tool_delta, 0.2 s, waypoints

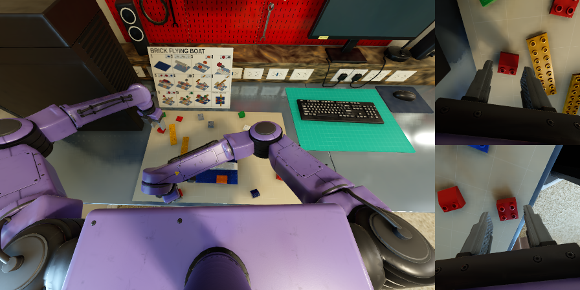R -170 624 99, 0 100 0, 46 0 -89, 48. L -301 623 427, 0 100 0, 95 0 -30, 43. Base. Head -1 63. Camera 684, 0 89 45, 100 0 0

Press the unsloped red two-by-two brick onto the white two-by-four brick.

R499501519500500501500 L500500500 E500499
